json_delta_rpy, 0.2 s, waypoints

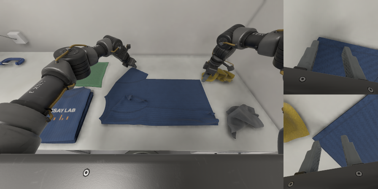R 625 -430 831, 0 1 -100, -89 45 0, 39. L 777 73 810, 44 -28 -85, -54 -84 0, 45. Base. Head 0 55. Camera 122 0 1351, 57 0 -82, 0 -100 0

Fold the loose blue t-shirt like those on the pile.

{"right": {"position": {"x": 12.7, "y": -1.9, "z": -7.7}, "rotation": {"roll": -0.2, "pitch": 0.3, "yaw": 9.9}, "grip": 0.33}, "left": {"position": {"x": 5.6, "y": -0.4, "z": -6.8}, "rotation": {"roll": 0.1, "pitch": -0.1, "yaw": 0.1}}, "base": {"forward": 0.2, "left": 0.0, "turn_left": 0.0}, "head": {"pan": 0.1, "tilt": 0.0}}
